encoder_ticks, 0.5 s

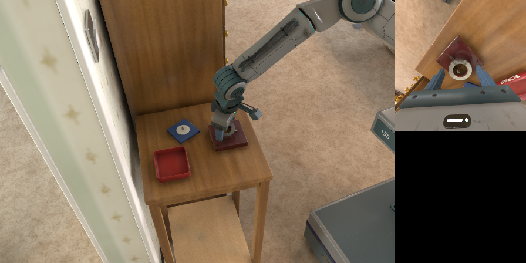R joints 38 50 30 80 -44 61 -124, 620 -260 63, -4 -25 -97, 76 62 -19, 77. Torso joints 510. Camera 938 482 889, -20 -66 -72, -93 36 -7
2481,2616,2394,2958,1548,2737,641,77,510

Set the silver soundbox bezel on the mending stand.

2481,2623,2390,2959,1544,2729,643,77,510
